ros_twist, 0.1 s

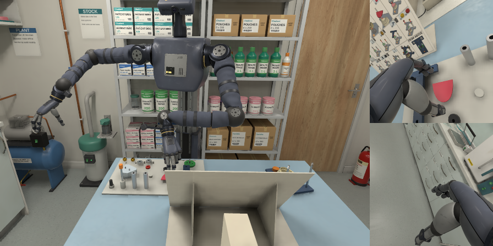R 475 -541 185, 0 0 -100, 91 -42 0, 96, tips 15 -12 123, 21 106 124, 4 106 125, -13 107 122, -28 104 102. L 448 94 74, 0 0 -100, -80 -60 0, 79, tips 15 0 125, 23 -93 126, 6 -94 126, -10 -40 66, -21 -39 59. Base. Camera 1217 436 615, -88 -30 -37, -33 94 1

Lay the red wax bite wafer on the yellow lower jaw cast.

right_twist: {linear: {x: 0.000, y: 0.000, z: 0.000}, angular: {x: 0.00, y: 0.00, z: 0.00}}
right_gripper: {position: 0.096}
right_thumb: {thumb_x: 0.000, thumb_y: 0.000, thumb_z: 0.000}
right_index: {index_x: 0.000, index_y: 0.000, index_z: 0.000}
right_middle: {middle_x: 0.000, middle_y: 0.000, middle_z: 0.000}
right_ring: {ring_x: 0.000, ring_y: 0.000, ring_z: 0.000}
right_little: {little_x: 0.000, little_y: 0.000, little_z: 0.000}
left_twist: {linear: {x: -0.002, y: -0.002, z: -0.031}, angular: {x: 0.00, y: 0.00, z: 0.05}}
left_gripper: {position: 0.079}
left_thumb: {thumb_x: 0.000, thumb_y: 0.000, thumb_z: 0.000}
left_index: {index_x: 0.000, index_y: 0.000, index_z: 0.000}
left_middle: {middle_x: 0.000, middle_y: 0.000, middle_z: 0.000}
left_ring: {ring_x: 0.000, ring_y: 0.000, ring_z: 0.000}
left_little: {little_x: 0.000, little_y: 0.000, little_z: 0.000}
cmd_vel: {linear: {x: 0.000, y: 0.000}, angular: {z: 0.00}}
